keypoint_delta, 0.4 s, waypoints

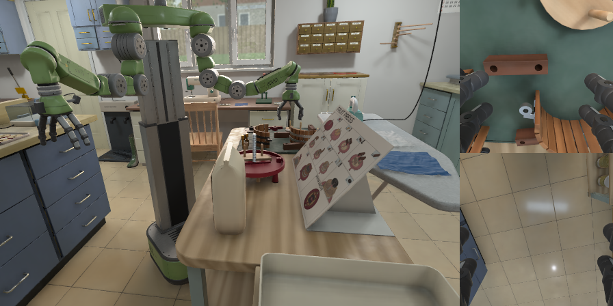R -543 246 769, 0 100 0, 94 0 -34, 126, tips 18 -74 147, 18 74 147, -18 74 147, -18 -74 147. L 321 342 1372, -2 99 -14, 99 0 -13, 94, tips 18 55 147, 18 -55 147, -18 -54 147, -18 54 147. Base. Camera 462, -1 37 93, 100 3 0

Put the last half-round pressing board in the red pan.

R500500500i500500500m500500500 L546507558464499449498499558t500500500i500500500m500500500r500500500 B500500500
